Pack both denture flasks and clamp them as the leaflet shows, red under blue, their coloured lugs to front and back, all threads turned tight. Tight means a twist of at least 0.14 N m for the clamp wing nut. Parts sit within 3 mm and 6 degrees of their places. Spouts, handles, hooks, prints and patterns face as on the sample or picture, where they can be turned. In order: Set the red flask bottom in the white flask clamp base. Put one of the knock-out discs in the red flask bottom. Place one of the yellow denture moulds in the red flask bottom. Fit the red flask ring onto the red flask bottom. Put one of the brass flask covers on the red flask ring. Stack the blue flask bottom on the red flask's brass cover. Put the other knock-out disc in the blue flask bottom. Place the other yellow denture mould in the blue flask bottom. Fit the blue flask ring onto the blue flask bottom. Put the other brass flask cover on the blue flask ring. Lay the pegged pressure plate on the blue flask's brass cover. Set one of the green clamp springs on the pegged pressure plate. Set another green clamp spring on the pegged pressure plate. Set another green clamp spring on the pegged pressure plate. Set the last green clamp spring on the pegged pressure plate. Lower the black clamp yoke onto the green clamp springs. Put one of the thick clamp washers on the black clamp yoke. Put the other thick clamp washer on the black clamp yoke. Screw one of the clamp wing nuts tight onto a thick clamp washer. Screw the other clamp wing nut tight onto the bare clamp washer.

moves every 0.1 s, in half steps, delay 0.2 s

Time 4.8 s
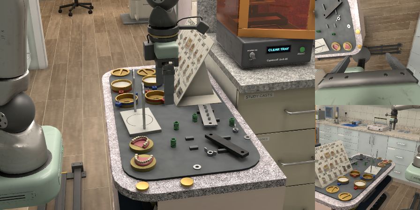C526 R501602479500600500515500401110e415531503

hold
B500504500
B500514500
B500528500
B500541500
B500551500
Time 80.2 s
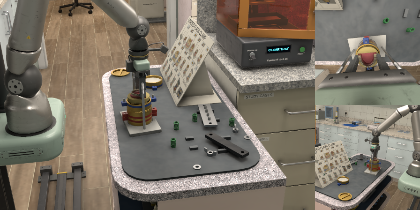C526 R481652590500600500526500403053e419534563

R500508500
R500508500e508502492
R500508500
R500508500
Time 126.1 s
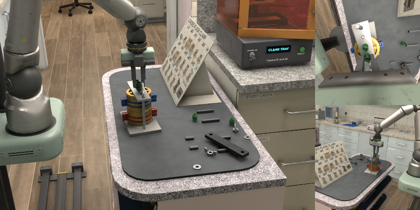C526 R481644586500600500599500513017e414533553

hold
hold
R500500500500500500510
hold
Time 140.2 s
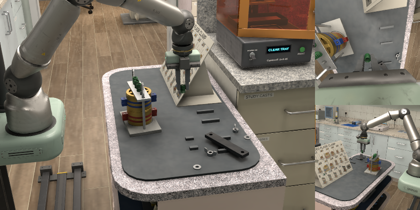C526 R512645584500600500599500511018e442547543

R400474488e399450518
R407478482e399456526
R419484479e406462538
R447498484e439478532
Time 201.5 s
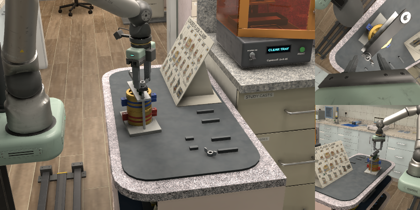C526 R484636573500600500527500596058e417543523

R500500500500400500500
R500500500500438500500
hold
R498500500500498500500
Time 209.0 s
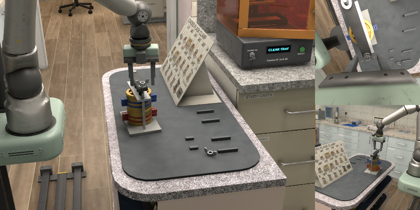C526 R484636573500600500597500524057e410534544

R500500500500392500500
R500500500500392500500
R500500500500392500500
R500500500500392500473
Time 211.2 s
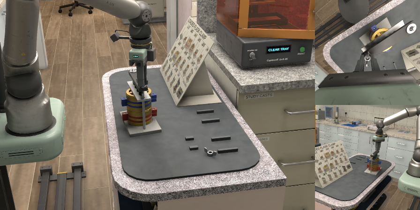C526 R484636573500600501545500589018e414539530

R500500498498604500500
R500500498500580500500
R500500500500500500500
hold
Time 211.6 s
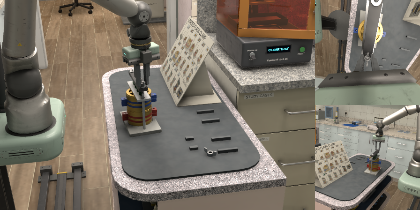C526 R484636573500600500593500537019e410534543

hold
hold
hold
R500500500500504500500
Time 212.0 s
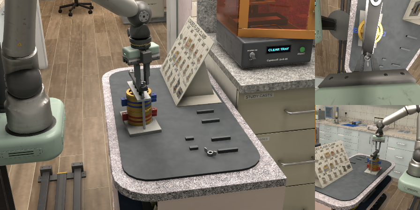C526 R484636573500600500588500547018e411535542

R500500500500532500500
R500500500500560500500
R500500500500574500500
R500500500500576500500
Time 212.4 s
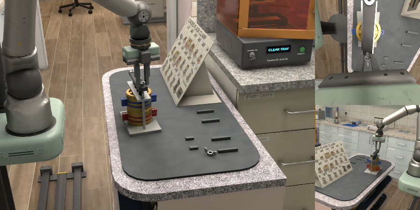C526 R484636573500600500596500527019e410534546

R500500500500566500500
R500500500500552500500
R502500500500540500500
R502500500500530500500
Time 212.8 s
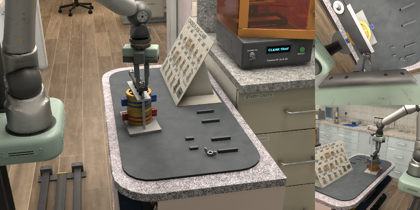C526 R484636573500600500598500480018e409532551

R502500500500520500500
hold
R500500500500510498500
R500500500500512498500
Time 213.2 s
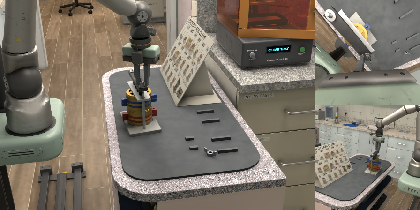C526 R484636573500600500595500469018e409532552

hold
R500500498500512500500
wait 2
R500500500500512500521
hold
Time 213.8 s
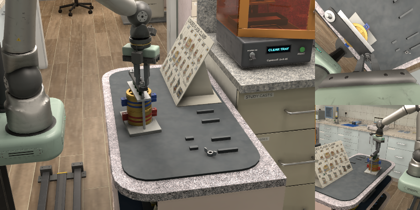C526 R484636573500600500595500467018e409532552

hold
R500500500
hold
hold
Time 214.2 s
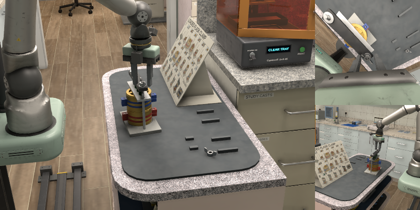C526 R484636573500600500593500463039e409532552

R500484500
R500468500
R504452498500508498500
R510448492500516500500
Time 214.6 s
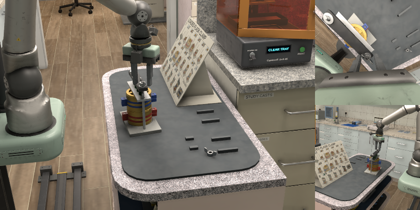C526 R484634573500600500593500463039e406532555

R525466481500524500500
R541492468500530500500e536512443
R554518458500538500500
R562536452500544500500
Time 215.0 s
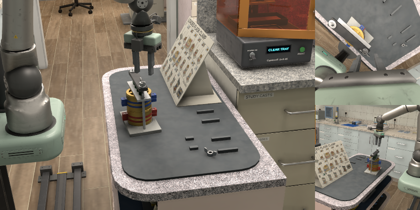C526 R488625570501600500586499450039e407532552

R566546452500546500500
R564550452500548500497
R562550452500548500500
R564550452500548500500
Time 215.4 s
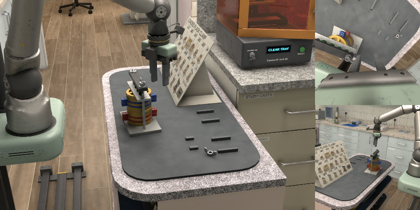C526 R502633560500600500565500424039e424539539

R564548452500548498500
R564548450498548498500
R562548450498548500500
R564550452500548500497
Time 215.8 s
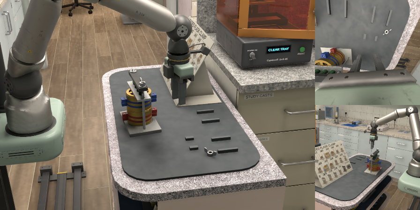C526 R516644549500600500532500405036e438548533

R560554454500548498500
R556558458500548498500
R545560466500544498500e549550486
R533560475500538500500
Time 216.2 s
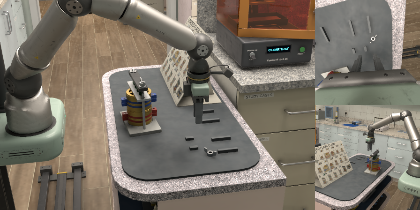C526 R530656539500600500495500400033e451559531

R519548487500526500500
R508534496500514498500
hold
R500504498
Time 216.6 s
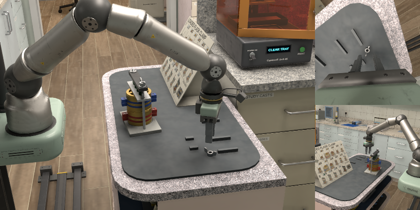C526 R537668535499600500471500404033e458567529

hold
hold
hold
R500510500
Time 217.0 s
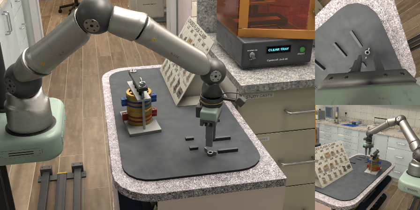C526 R537669534500600500470500405033e458567529

R500524500
R500538502
R500546502
R500538500
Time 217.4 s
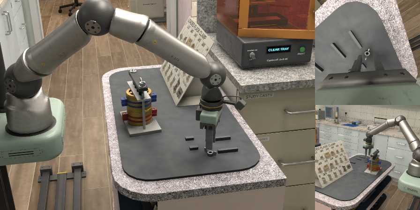C526 R537674534500600500470500405033e459569529

R500526500
R500512500
hold
R500500500
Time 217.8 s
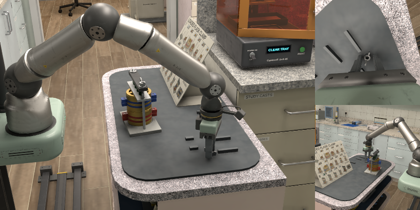C526 R537680534500600500470500405033e461572529

R500500500498502500477
hold
R500500500500500502500
hold
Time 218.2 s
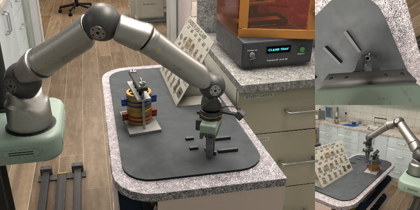C526 R537680534500600499469499405017e461571529

R500500500500500500492
hold
hold
R500486500500496500500
R500470502500490500500
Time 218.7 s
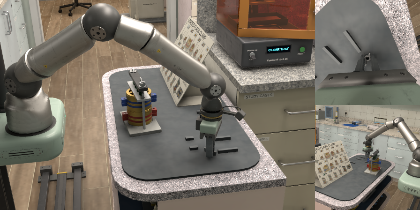C526 R537680534500600500469499405017e462572529

R494460508500470500500
R487454516500448500500e474478487
R479454523500434500500
R473456531500430500500
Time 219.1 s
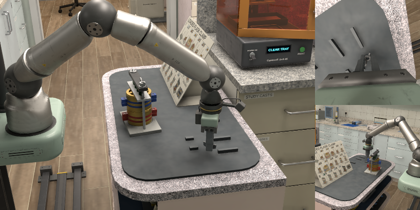C526 R535672536500600499492499400017e458568528

R471460537500428500500
R466464539500428502500
R464468541500428502500
R464470543500428500500e472480491
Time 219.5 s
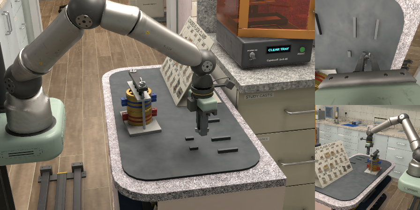C526 R529663544500600499545499411017e451561527

R464470545502428500500
R464472543502428500500
R464474543500428500500
R464474543500428502500
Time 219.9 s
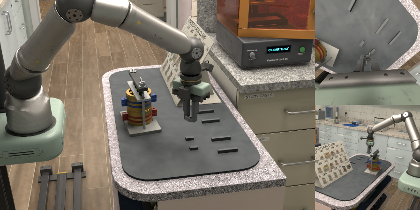C526 R520657553501600500586499448017e445556526

R464472545500428502500
R462472545500428500500e478490489
R462474543500428500500
R464474541500428500500
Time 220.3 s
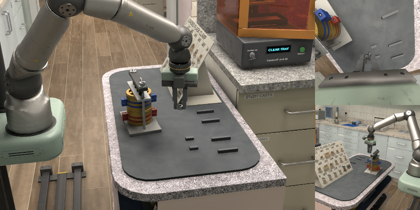C526 R512651563501600500600500502017e440553525

R464472545500428500500
R464472545500428500500
R464474543500426502500e493504486
R464474543500428502500e497508482
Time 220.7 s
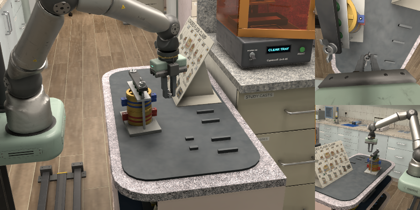C526 R504644573501600500584499555017e436551523

R462474545502428500500
R462474545502428500500
R464474543500428502500
R464472543500428502500
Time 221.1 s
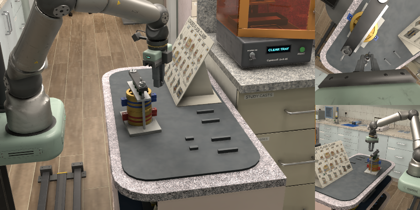C526 R495639582501600500541499591017e435553520

R462472545500428500500
R464474545500428500500
R464476545500428500500
R462478545500428500500
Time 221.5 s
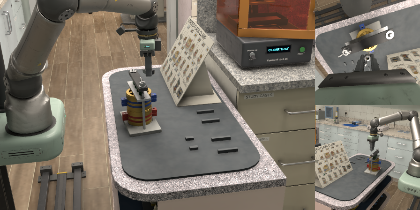C526 R487632592500600500487500599017e437555518

R460480545500428502500e534528497
R462486547500428502500
R466502541500434500500
R471514535500442500500
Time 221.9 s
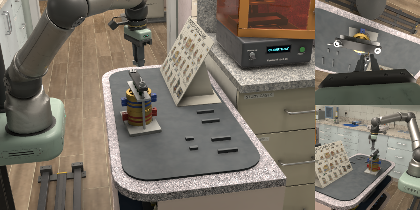C526 R479628602500600500436500577017e444561518

R483520521502458502500
R494520508502474502500
R498512500500488500500
hold
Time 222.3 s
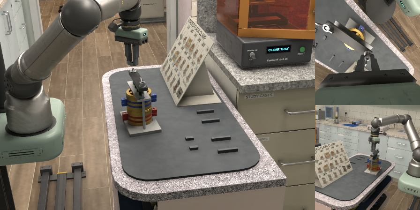C526 R475632607499600501414499551017e451566519

R500500500
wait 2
R500502500
R502504500
R502506502
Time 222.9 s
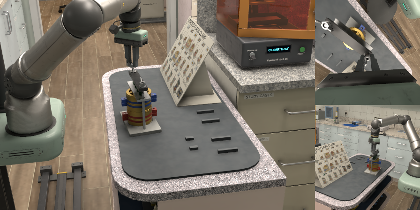C526 R474633607500600500413500550017e451566520

R502508502
R500508500
R500508498
R500508500
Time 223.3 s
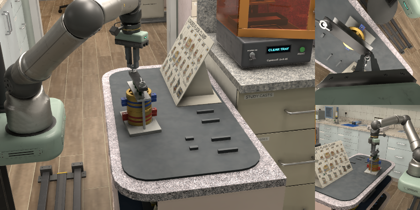C526 R475634607500600500413500550017e451566520

R500508500
R500510500
R500500500
hold
hold
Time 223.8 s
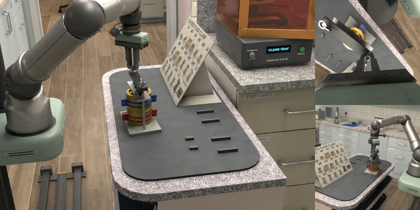C526 R475635607500600500413500550017e451566520

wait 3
R500500500500514500500
R500500500500534500500
R500500500500564500500
R500500500500592500500
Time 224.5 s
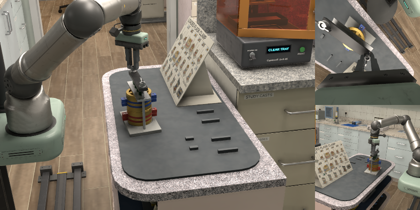C526 R475635607500600500418500557017e450564520

R500500500500602500500
R500500500500602500500
R500500500500604500500
R500500500500604500500
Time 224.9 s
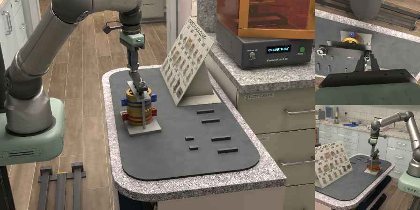C526 R475635607500600500472500596017e440552527

R500500500500604500500
R500500502500602500500
R500500502500602500500
R500500502500604500500
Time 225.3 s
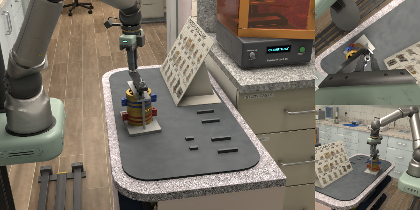C526 R475635607500600500550500587017e428542537

R500500502498604500500
R500500502498602500500
R500500502500602500500
R500500502500604500500
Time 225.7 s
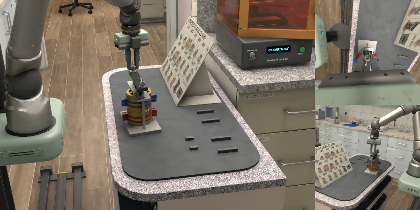C526 R475635607500600500597500525017e417535550

R500500502500604500500e481492531
R500500502500602500500
R500500502500602500500
R500500502500604500500
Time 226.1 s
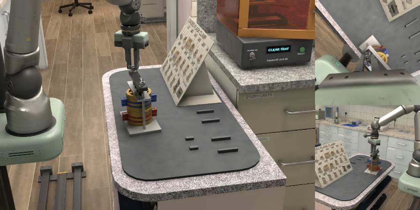C526 R475635607500600500585500448017e412533558

R500500502500604500500
R500500502500602500500
R500500500500602500500
R500500500500604500500
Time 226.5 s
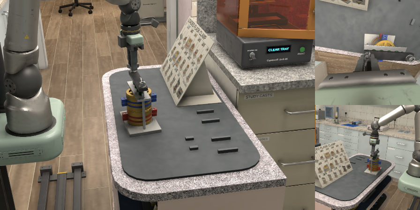C526 R475635607500600500522500403017e410532562

R500500500500604500500
R500500500500604500500
R500500500500604500500
R500500500500604500500
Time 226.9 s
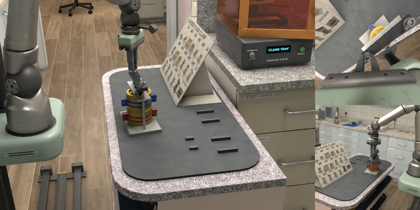C526 R475635607500600500446500416017e409532564

R500500500500604500500
R500500500500604500500
R500500500500604500500
R500500500500598500500
